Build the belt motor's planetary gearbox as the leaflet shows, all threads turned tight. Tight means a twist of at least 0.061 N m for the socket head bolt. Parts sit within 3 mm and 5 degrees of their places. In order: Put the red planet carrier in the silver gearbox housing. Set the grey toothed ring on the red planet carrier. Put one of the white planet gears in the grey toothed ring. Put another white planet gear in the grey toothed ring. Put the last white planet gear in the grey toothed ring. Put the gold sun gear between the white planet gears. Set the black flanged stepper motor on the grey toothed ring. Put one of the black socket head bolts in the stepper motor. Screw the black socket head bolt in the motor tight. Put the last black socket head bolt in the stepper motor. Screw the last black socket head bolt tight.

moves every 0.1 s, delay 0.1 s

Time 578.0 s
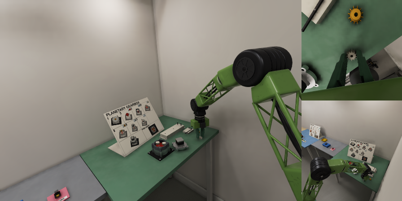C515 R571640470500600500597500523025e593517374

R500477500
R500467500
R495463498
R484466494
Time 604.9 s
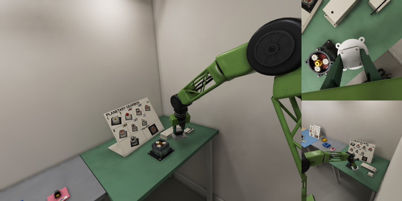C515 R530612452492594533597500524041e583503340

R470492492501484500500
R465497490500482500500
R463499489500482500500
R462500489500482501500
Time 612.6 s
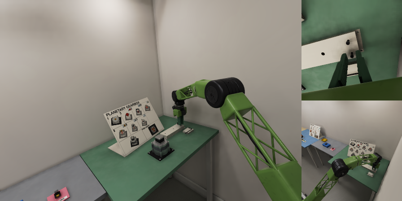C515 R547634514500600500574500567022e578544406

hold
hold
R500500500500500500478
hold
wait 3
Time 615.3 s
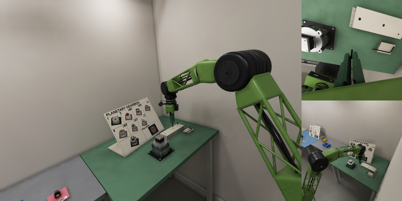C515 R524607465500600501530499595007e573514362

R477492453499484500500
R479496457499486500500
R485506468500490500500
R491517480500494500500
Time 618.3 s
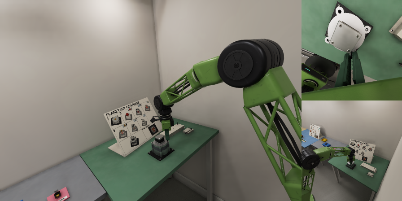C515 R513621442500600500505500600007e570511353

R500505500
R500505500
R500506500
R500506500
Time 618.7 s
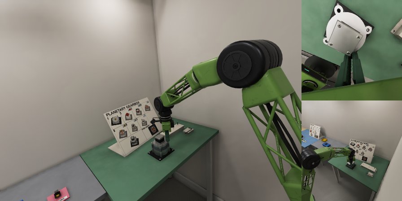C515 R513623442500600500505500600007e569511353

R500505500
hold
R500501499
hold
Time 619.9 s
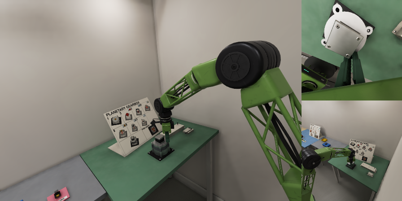C515 R513625442500600500505500600010e569512354

hold
R498500498
R495499495
R497499494
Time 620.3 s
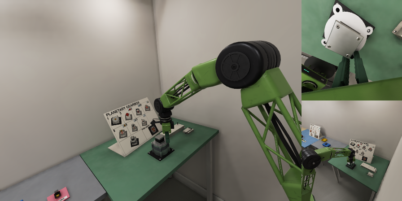C515 R513625442500600500505500600014e569511354

R509500495
R517500498499500500500
R514500504
R501500508
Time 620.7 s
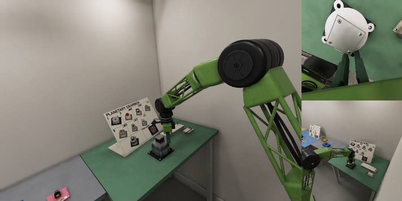C515 R516625441500600501505499600015e570511353

R487500508
R482500501
R487500494
R499500490
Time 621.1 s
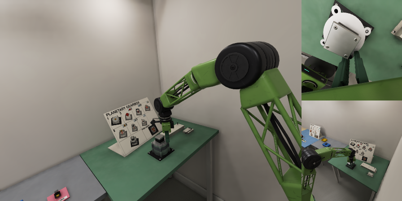C515 R512625443500600500505500600014e568512355

R513500492
R519500498
R514499504
R501500509
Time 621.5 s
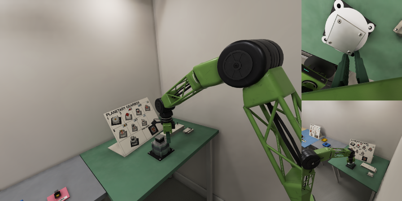C515 R516625441500600500505500600015e570511353

R487500508
R482501501
R487501494
R499500490
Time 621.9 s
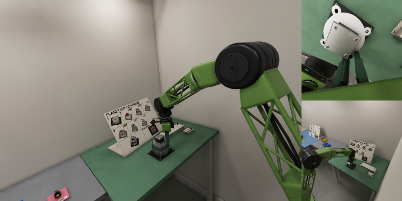C515 R512625443500600500505500600014e568512355

R513499492
R519500498
R514500504
R501500509
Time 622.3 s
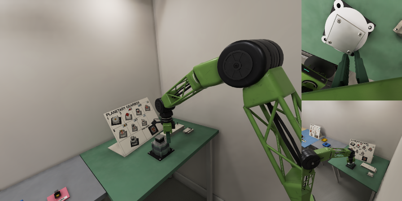C515 R516625441500600500505500600014e571511353

R487500508
R482500501
R487501494
R499500490
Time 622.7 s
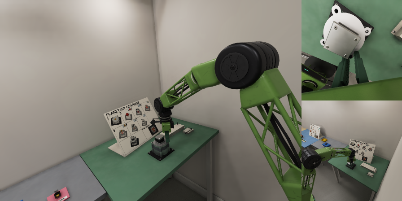C515 R512625443500600500505500600014e568512355

R513499492
R519500498
R514500504
R501500509
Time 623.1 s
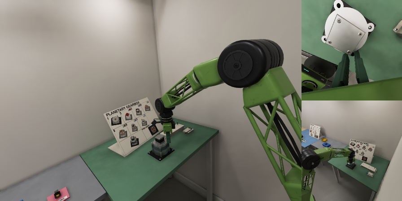C515 R516625441500600500505500600014e571511353

R488500508
R482500501
R487501494
R499500490
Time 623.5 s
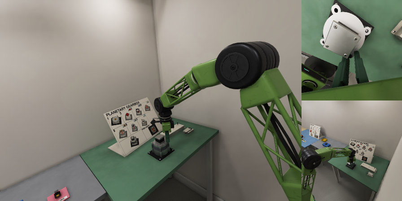C515 R513625443500600499505501600014e568512355

R513499492
R518500498
R513500504
R501500509
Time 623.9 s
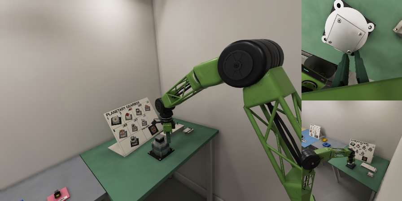C515 R516625442500600500505500600014e571511353

R488500508
R482500501
R487501494
R499501490
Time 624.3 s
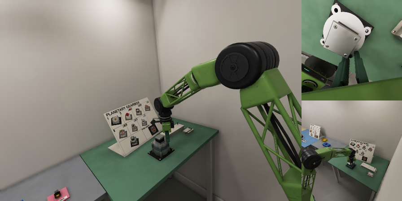C515 R512625443501600499505501600014e568512355

R513500492
R518500497
R510500500
R499500503499497500500
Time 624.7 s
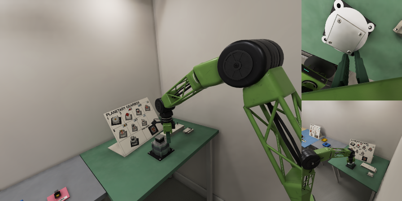C515 R516625441500600501505499600014e571511353

R493500503499490500500
R492500501500480500500
R495500499500469500500
R499500500500462500500
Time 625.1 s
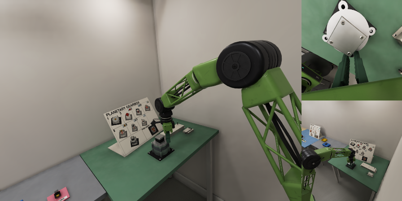C515 R514625442500600500490500599014e569511354

R500500500500470500500
R500500500500486500500
hold
hold
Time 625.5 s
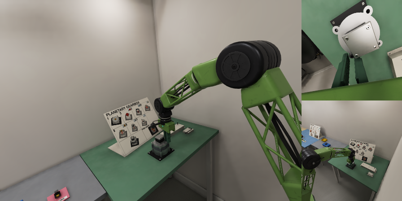C515 R513625442500600500451500587014e569511354

R500500500500500500486
hold
hold
hold
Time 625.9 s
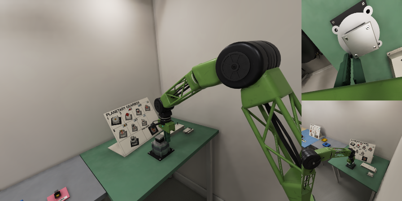C515 R513625442500600500451500587008e569512354

hold
R501500499500511500500
R501500499500527500500
R501500499500538499500
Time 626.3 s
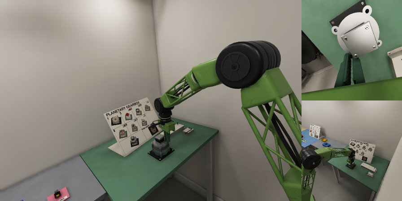C515 R513625442500600500456500590007e569511354

R500500499499541499500
R500500499499541500500
R500500499500537500500
R501500499500522500500
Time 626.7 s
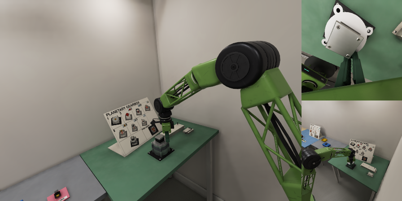C515 R513625442500600500519500598007e569512354

hold
hold
R500500499500517500500
R500500499500534500500
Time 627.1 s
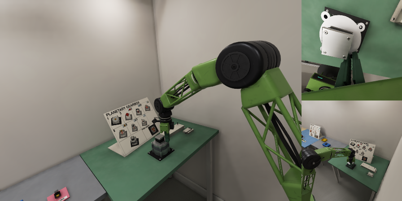C515 R513625442500600500531500595006e569511354

R500500499500531500500
R500500499500516500500
hold
hold
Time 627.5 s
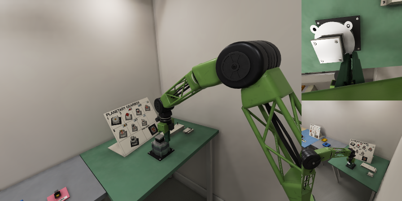C515 R513625442500600500563500577006e569511354

R500500499499500500510
R500500499499500500507
R500500500500500500500
hold
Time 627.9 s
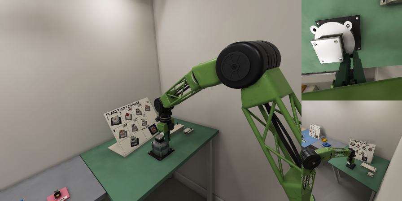C515 R513625442500600500564500577013e569511354

hold
hold
R500500500500483500500
R500500500500465500500
R500500500500459500500
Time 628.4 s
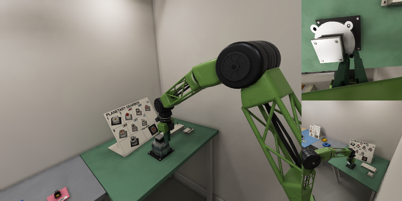C515 R513625442500600500557500582013e569511354

R500500500500459500500
R500500500500458500500
R500500500500458500500
R500500500500459500500
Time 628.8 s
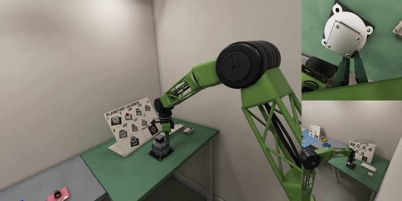C515 R513625442500600500498500600013e569511354

R500500500500464500500
R500500500500479500500
hold
hold
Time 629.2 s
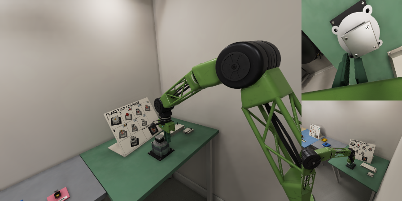C515 R513625442500600500451500587013e569512354

R500500500500500500487
hold
hold
hold
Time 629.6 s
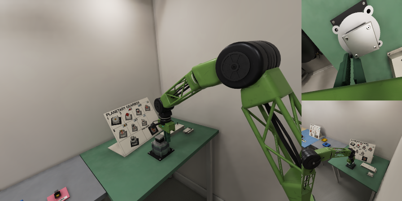C515 R513625442500600500451500587008e569512354

hold
hold
hold
R500500499500507500500
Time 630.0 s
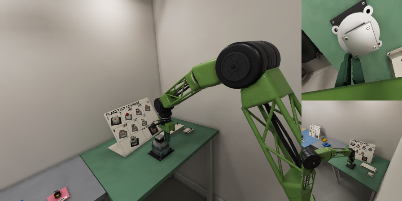C515 R513625442500600500451500587006e569512354

R500500499500516500500
R500500499500515500500
R501500499500508500500
hold
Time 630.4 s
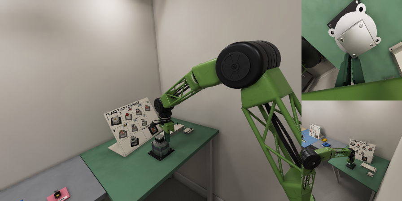C515 R513625442500600500466500594006e569511354

hold
R500500499499517500500
R500500499499534500500
R501500499500529500500
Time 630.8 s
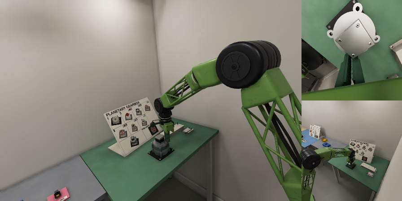C515 R513625442500600500482500598006e569512354

R501500499500513500500
hold
hold
R500500500500500500500
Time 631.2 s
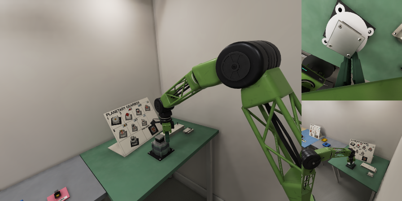C515 R513625442500600500501500600006e569511354

hold
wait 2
R500500500500500500510
R500500500500500500507
hold
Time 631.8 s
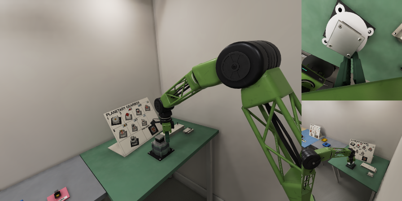C515 R513625442500600500501500600013e569511354

hold
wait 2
R500491499500500500509
R501481500
R502471503500501500500
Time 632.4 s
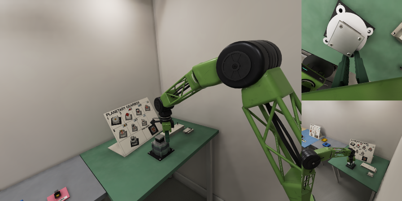C515 R513622442500600500501500600019e569511354

R504468511500503499500
R509479525499508499500
R513496539499513500500
R517508548500515500500
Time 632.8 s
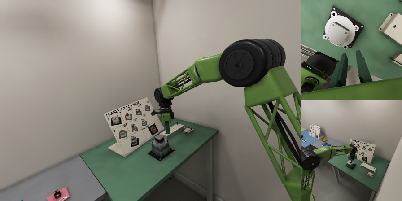C515 R516612450500600500509500600022e571511354

R518510549501515500500
R517512550500515500500
R517512550500515500500
R517511549501515500500
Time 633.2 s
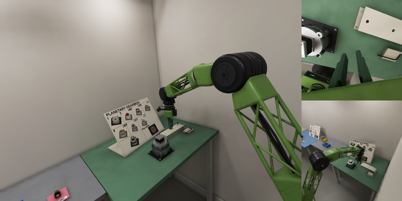C515 R524617473500600499534501594022e571521373

R518511549501515500500
R517511549501515500500
R517512550500515500500
R517511549500515500500
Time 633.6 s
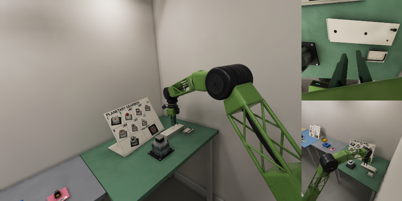C515 R531621491500600500551500586022e572529385

R517512549501515500500
R516510547501514500500
R515509542501513500500
R511508532501510500500
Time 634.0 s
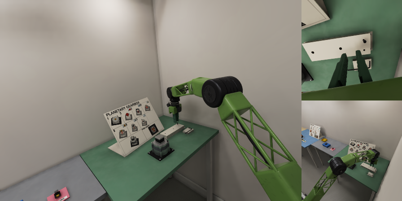C515 R539626514500600500570500571022e574545405

R507505521500506500500
R503502511500503500500
hold
hold
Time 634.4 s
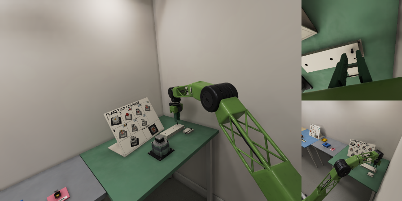C515 R541627520500600500575500567022e575550410

hold
R500508500
R500514500
R500517500
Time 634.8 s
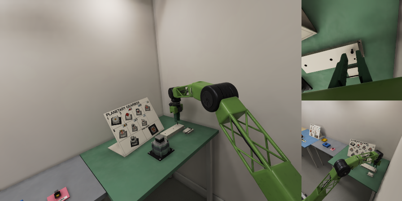C515 R541630520500600500575500567022e574551410

R500514500
R500509500
hold
hold
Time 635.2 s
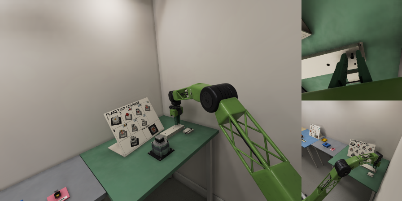C515 R541634520500600500575500567022e574551411

R500500501500500500478
hold
hold
hold
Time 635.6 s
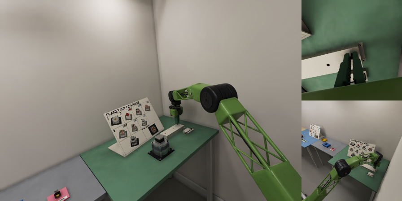C515 R541634520500600500575500567008e574551411

hold
hold
R500498500
R500490500
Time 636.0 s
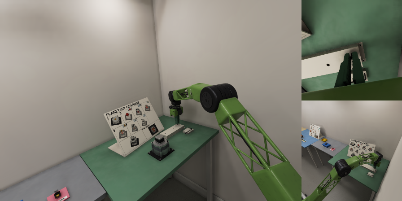C515 R541634520500600500575500567007e574551411

R500480499
R500468499
R500461496500499500500
R498463483500495500500
